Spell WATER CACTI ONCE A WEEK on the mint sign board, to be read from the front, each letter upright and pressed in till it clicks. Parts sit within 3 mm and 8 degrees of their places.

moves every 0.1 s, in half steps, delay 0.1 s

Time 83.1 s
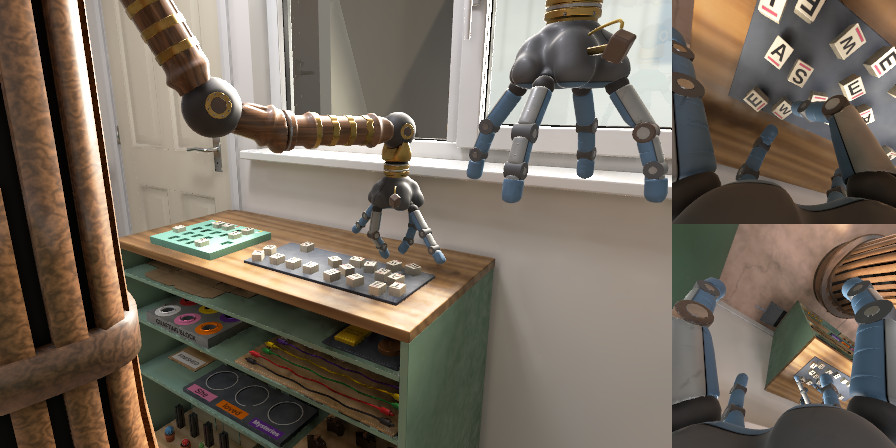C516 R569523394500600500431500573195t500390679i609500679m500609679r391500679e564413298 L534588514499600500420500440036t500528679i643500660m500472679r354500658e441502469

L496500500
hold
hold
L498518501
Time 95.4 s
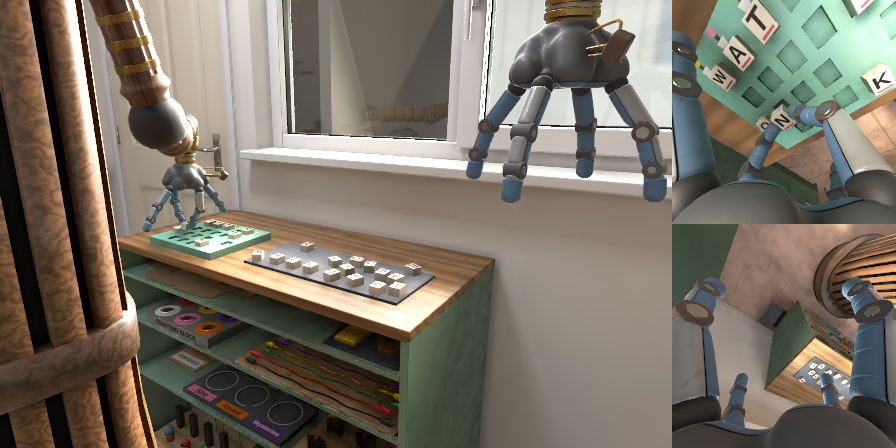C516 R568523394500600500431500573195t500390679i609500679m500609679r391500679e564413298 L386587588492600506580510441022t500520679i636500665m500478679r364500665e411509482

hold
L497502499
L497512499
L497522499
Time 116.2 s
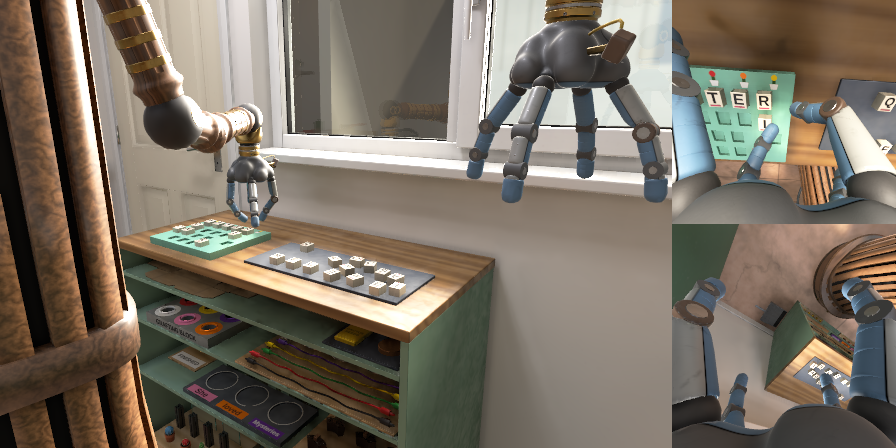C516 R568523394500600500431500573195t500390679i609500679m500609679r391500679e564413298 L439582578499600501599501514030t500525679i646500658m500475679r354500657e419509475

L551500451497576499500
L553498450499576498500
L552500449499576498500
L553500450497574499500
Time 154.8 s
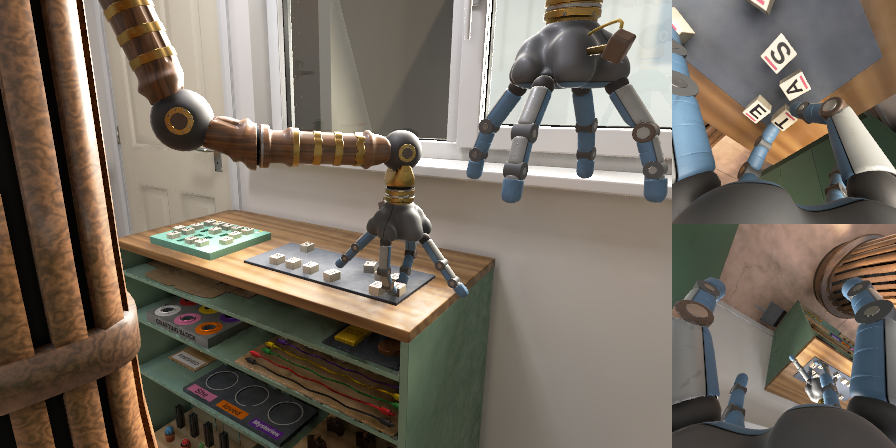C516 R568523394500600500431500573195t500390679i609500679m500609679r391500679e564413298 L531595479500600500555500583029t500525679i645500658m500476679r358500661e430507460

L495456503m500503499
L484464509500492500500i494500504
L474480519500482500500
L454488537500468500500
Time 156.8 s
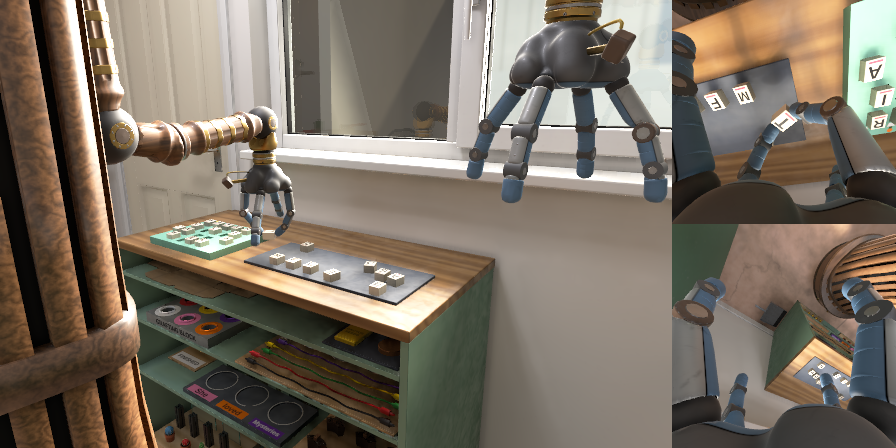C516 R568523394500600500431500573195t500390679i609500679m500609679r391500679e564413298 L451584550502600500400502503029t500524678i636500665m500476679r359500662e394513461

L403498581503430494500
L403498581504430495500
L405502580504430495500
L413504573504436495500
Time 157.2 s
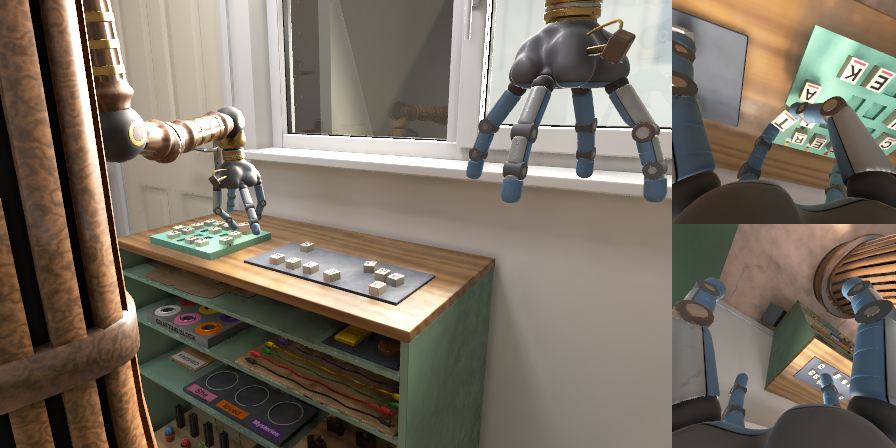C516 R568523394500600500431500573195t500390679i609500679m500609679r391500679e564413298 L430584568506600503414507450029t500524678i636500665m500476679r359500662e397513465

L425508562505446497500
L446508546504462500500
L465508528503476501500
L484510513503488501500
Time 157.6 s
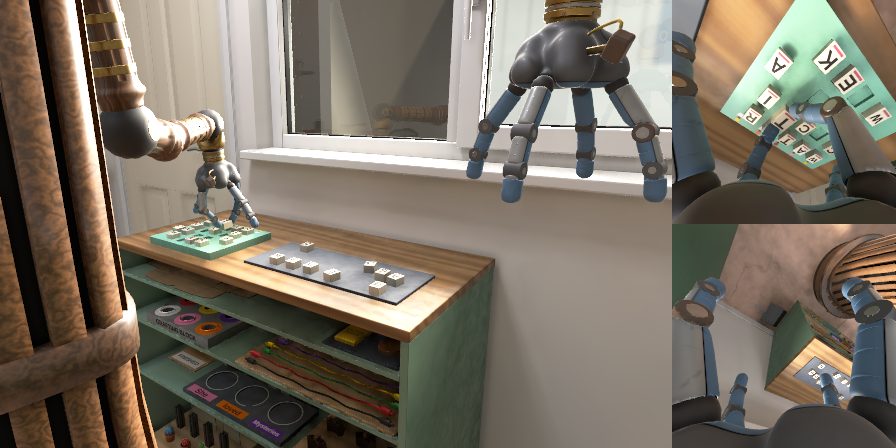C516 R568523394500600500431500573195t500390679i609500679m500609679r391500679e564413298 L415585581507599507438510422029t500524678i636500665m500476679r359500662e401512471

L495510503
hold
L500502500
hold
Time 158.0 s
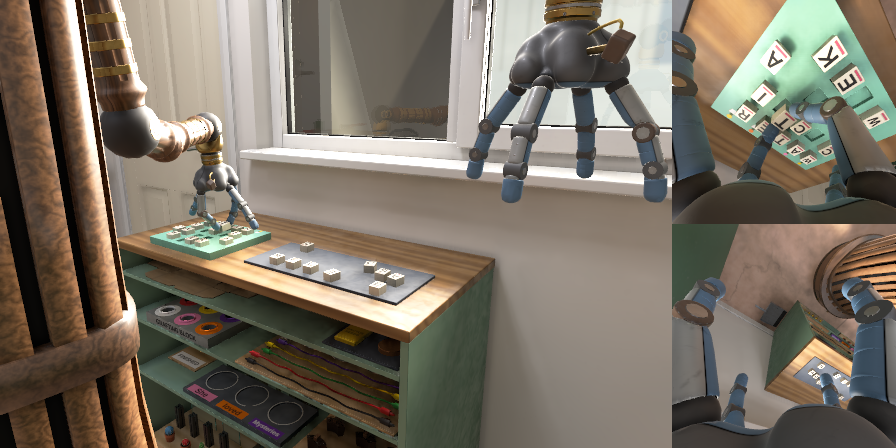C516 R568523394500600500431500573195t500390679i609500679m500609679r391500679e564413298 L414587582506599508441511420029t500524678i636500665m500476679r359500662e401512472

hold
L497512499500498500500
L499524498500496500500
L499520498
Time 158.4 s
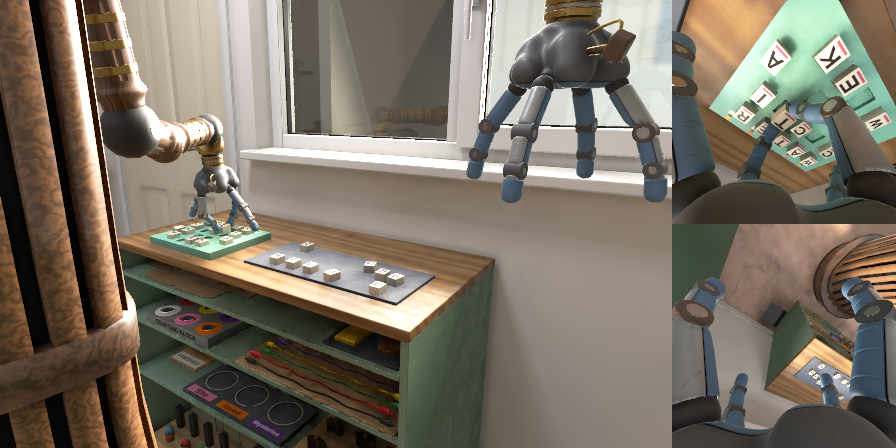C516 R568523394500600500431500573195t500390679i609500679m500609679r391500679e564413298 L414589582506599508442510419029t500524678i636500665m500476679r359500662e401512472

L498512501
L497510499
L497508499
hold
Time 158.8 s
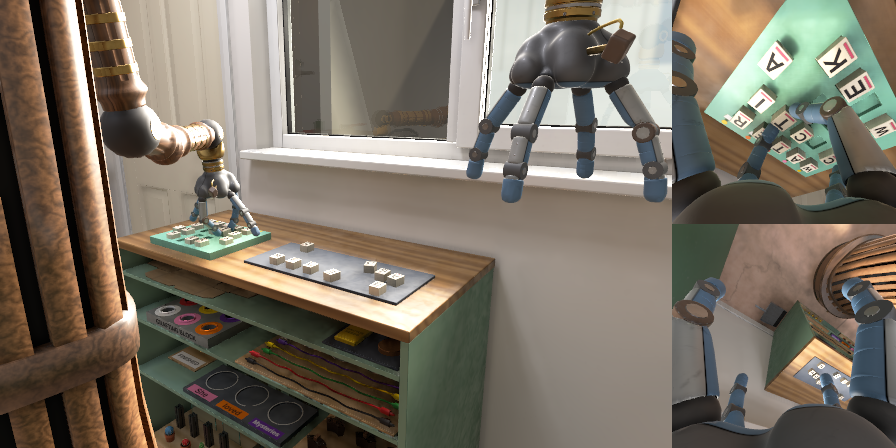C516 R568523394500600500431500573195t500390679i609500679m500609679r391500679e564413298 L414592582506599509442511419029t500524678i636500665m500475679r359500662e401512472

hold
L497502499
hold
Lt500499500i500500501m500503498r501500500
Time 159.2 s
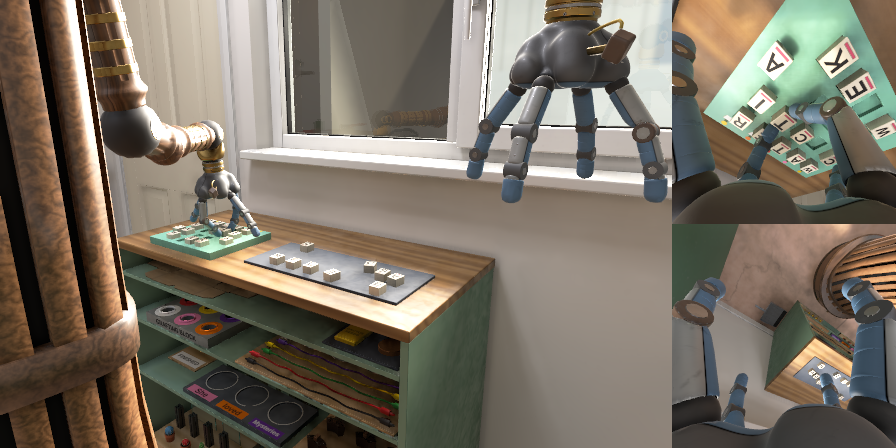C516 R568523394500600500431500573195t500390679i609500679m500609679r391500679e564413298 L414593582506599509442511419029t500524678i636500665m500475679r359500662e401512472

Lt500499500i500500501m500501499r501500500
Lt500501500i499500500m500499500r499500500
Lt500502500i499500500m500499500
Lt500503500m500499500
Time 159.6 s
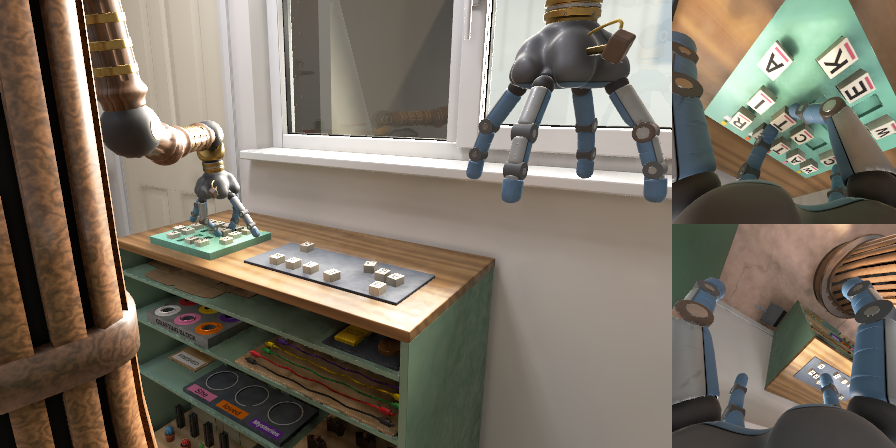C516 R568523394500600500431500573195t500390679i609500679m500609679r391500679e564413298 L414593582506599509442511419031t500524678i635500666m500474679r360500662e401512472

Lt500503500m500498500r501500501
Lm500497500r500500501
hold
L498498501498500501500
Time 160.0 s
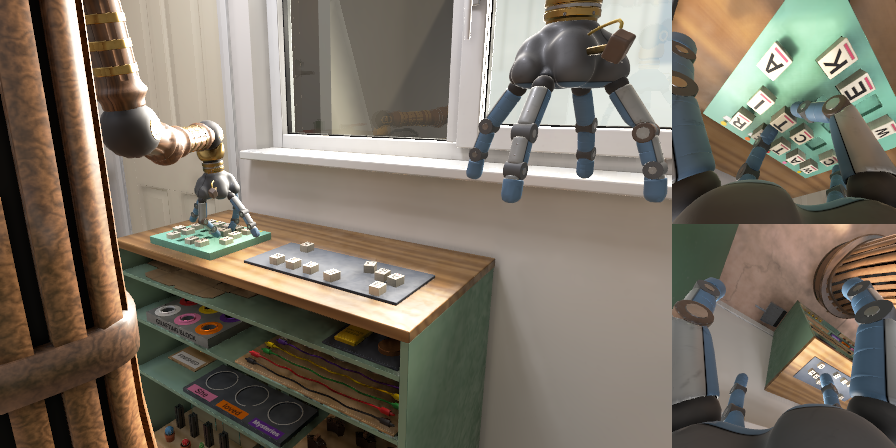C516 R568523394500600500431500573195t500390679i609500679m500609679r391500679e564413298 L414593582506599509442511419035t500527678i636500665m500473679r359500662e401512472

L498482501489500506500m500497501e530494525
L502468499483502511500t500499501i510500492m500502500r495500495e544490538
L519468485487508509500t500499500i509500493m500503499r495500495
L536472466496516505500i504500497m500504498r497500497
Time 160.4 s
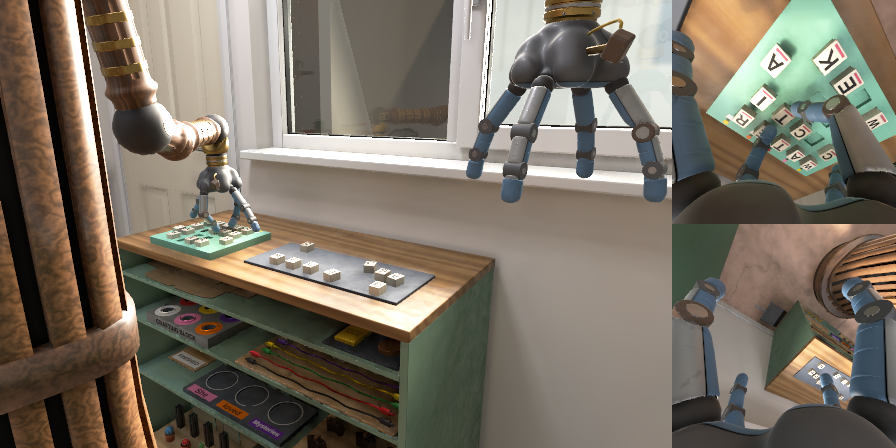C516 R568523394500600500431500573195t500390679i609500679m500609679r391500679e564413298 L415588581501600501441502419036t500527678i640500662m500471679r359500662e406511476

L556474444500526500500i504500497m500501500r495500495
L571476426500532500500t500499500i500500501m500502499r496500496
L583480418498536501500i497500503r497500498
L590488414497540499500i493500506m500502499r498500499
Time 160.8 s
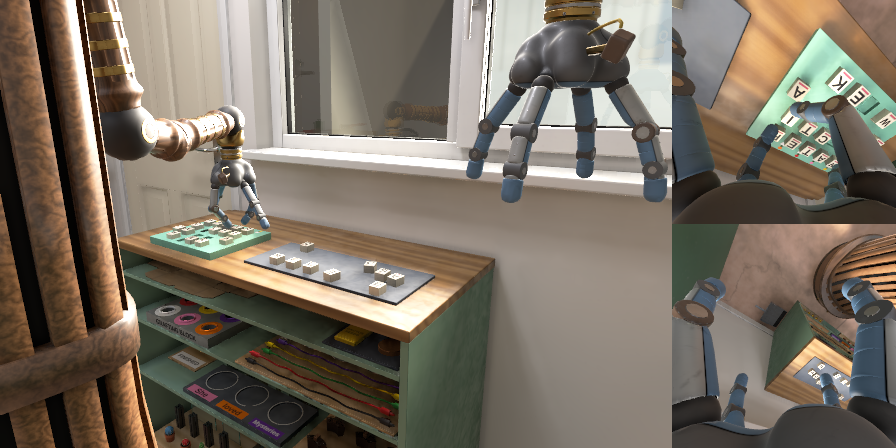C516 R568523394500600500431500573195t500390679i609500679m500609679r391500679e564413298 L429583568499600501425500433032t500526678i645500659m500474678r360500663e400513468

L592494415499542498500t500501500i502500498m500499500r494500494
L590498414497540499500t500499500i501500499m500501500r497500497
L589500412496540497500i499500500r499500499
L591500413498540496500i495500504r499500499
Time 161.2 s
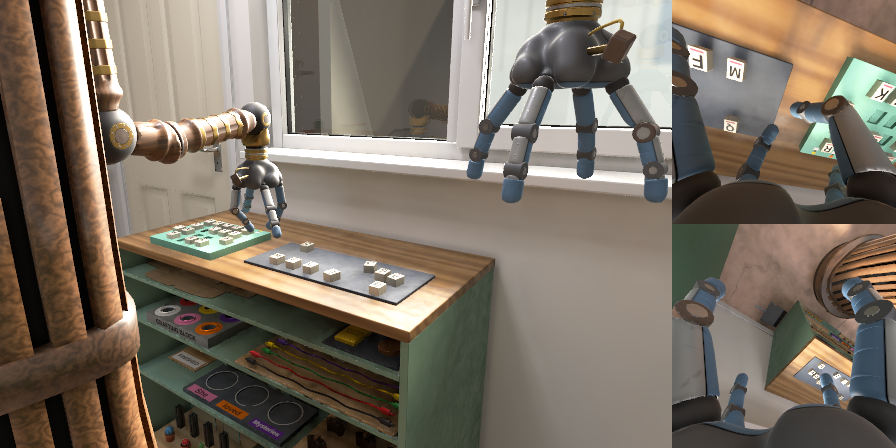C516 R569524394500600500431500573195t500390679i609500679m500609679r391500679e564413298 L450581548499600501409500459031t500525678i643500660m500475678r359500662e394513461

L591500413499540498500i495500504m500501500r499500499
L590498414497540499500i506500495m500499501r494500494
L590498414497540499500t500499500i503500497m500501500r495500496
L590500414499540498500i501500500r496500497
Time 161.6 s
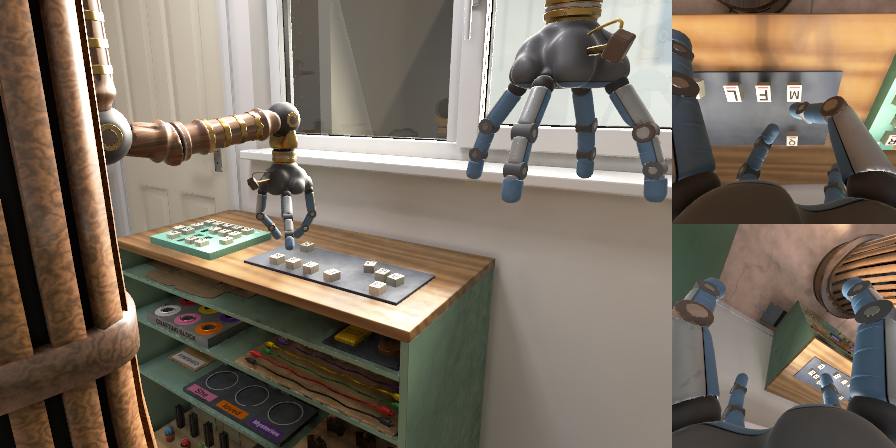C516 R568523394500600500431500573195t500390679i609500679m500609679r391500679e564413298 L470581529499600501401499490030t500524678i641500662m500475678r361500664e393513459

L590500414499540498500t500501501i504500497m500500501r494500494
L590498414499540498500m500499501
L590496414497540499500
L588498415497540499500
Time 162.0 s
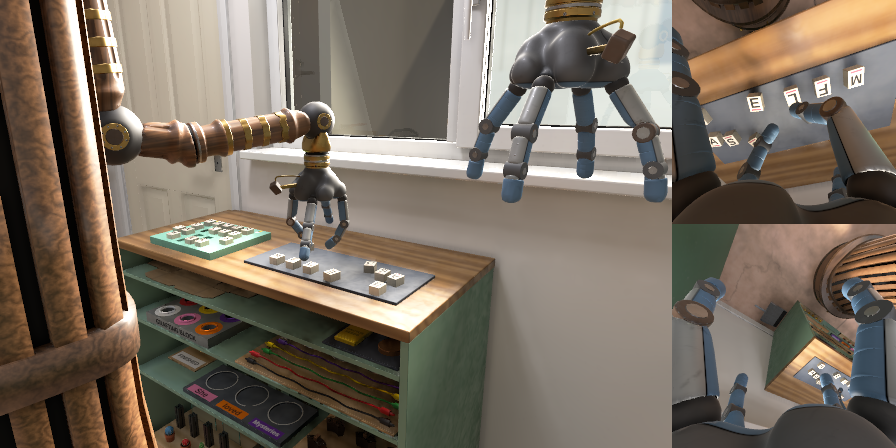C516 R568523394500600500431500573195t500390679i609500679m500609679r391500679e564413298 L491581509499600501402499521030t500525679i645500658m500475679r356500659e398513459

L591502416499540498500
L589508417499538498500
L579514424499534498500
L564518435499530498500
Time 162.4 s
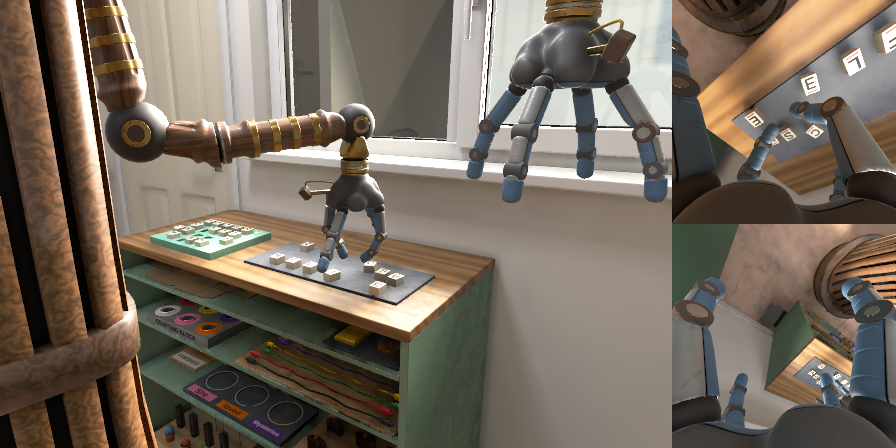C516 R569523394500600500431500573195t500390679i609500679m500609679r391500679e564413298 L511583490499600501413499549030t500525679i646500658m500475679r354500657e410512460

L546520452499522498500
L529520470499514498500
L513516486
L499512498499502498500
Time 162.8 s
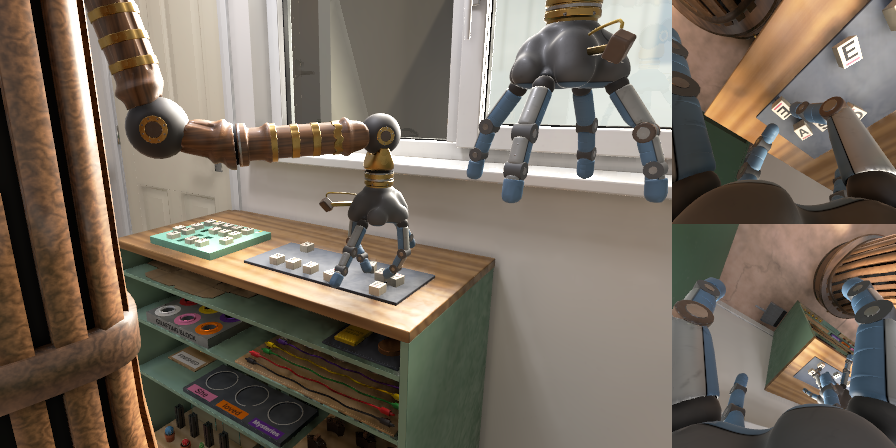C516 R569523394500600500431500573195t500390679i609500679m500609679r391500679e564413298 L521587481499600501421499562030t500525679i646500658m500475679r354500657e419511460

L496506502
hold
hold
L496520500
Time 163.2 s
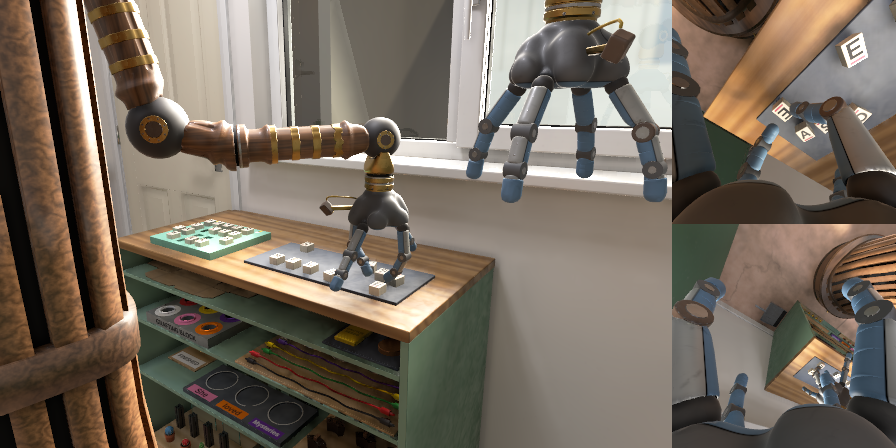C516 R568523394500600500431500573195t500390679i609500679m500609679r391500679e564413298 L521589481500600500422500562030t500525679i646500658m500475679r354500657e419511460

L496538500
L498530501
L498512501t500497500m500503500
L497504499t500495500m500505500
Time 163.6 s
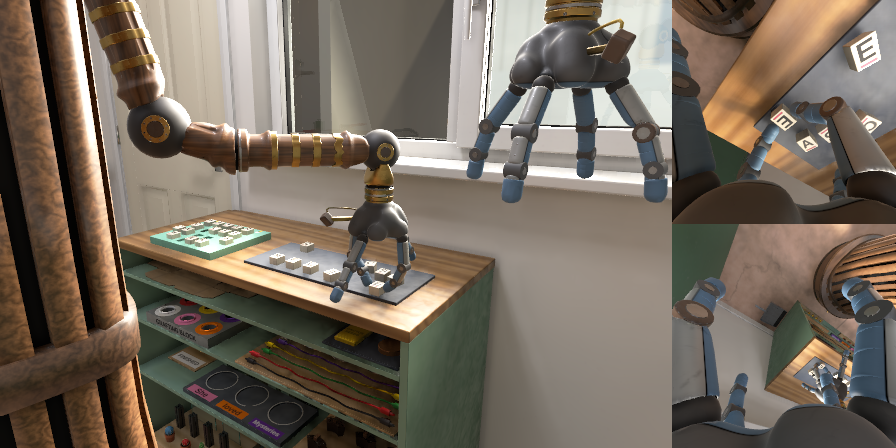C516 R569523394500600500431500573195t500390679i609500679m500609679r391500679e564413298 L521595481500600500422500562030t500525679i646500658m500475679r354500657e420510460

Lt500494500
Lt500494500m500505500
Lt500498499m500503499r500500501
Lt500498498i498500502m500504498r502500502
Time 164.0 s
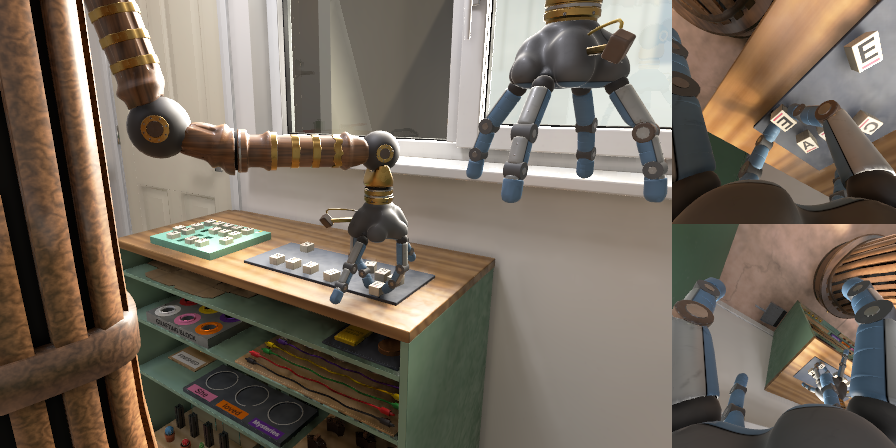C516 R568523394500600500431500573195t500390679i609500679m500609679r391500679e564413298 L521595481500600500422500562023t500520680i646500658m500478680r354500657e419510460

L498496501i496500503m500504497r505500504
L498476501i496500504
L496456502i497500503m500503498r501500501
L486464508i495500504r498500498
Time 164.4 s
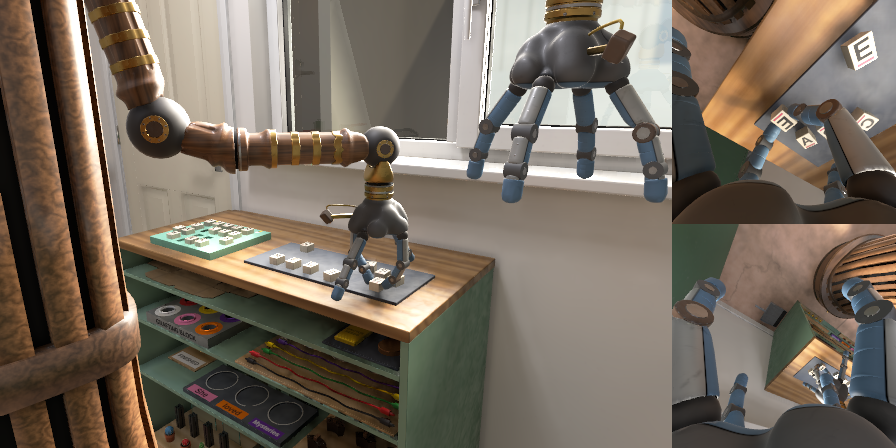C516 R569524394500600500431500573195t500390679i609500679m500609679r391500679e564413298 L521592481500600500422500562023t500521679i642500661m500479679r363500665e419511460

L473480517i497500502
L453488535
L437488551
L418490563
